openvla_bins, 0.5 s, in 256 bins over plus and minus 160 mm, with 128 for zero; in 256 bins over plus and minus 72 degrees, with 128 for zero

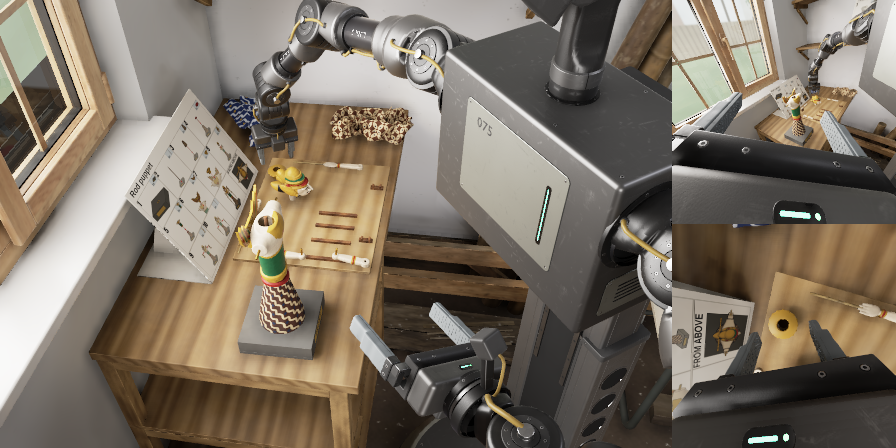R -160 -182 1817, -3 52 85, 95 -24 18, 67. L 77 114 797, -50 -53 69, 83 -5 56, 110. Base. Camera 1941, -5 -72 -69

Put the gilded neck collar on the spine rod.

127 133 135 128 128 128 156 128 128 128 128 128 128 255 128 128 128
